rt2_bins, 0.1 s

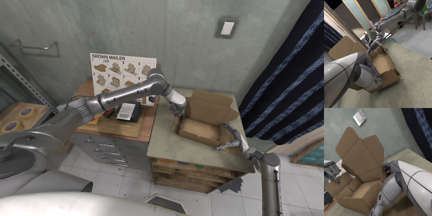R 537 -182 900, 7 95 -30, 99 -3 13, 104, tips 8 -19 129, 26 131 122, 7 129 125, -11 126 124. L 555 53 982, 0 -3 -100, -1 100 -3, 0, tips 18 -44 133, 18 -58 135, 7 -48 70, -11 -45 61. Base. Head 15 50. Camera 128 20 1540, 62 17 -77, 26 -97 0

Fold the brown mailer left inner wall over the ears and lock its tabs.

0 128 128 128 128 128 128 0 128 128 128 128 128 128 128 128 128 128 128 128 127 119 129 134 128 129 255 127 129 128 128 128 128 128 128 128 128 128 128 128 128 128 128 128
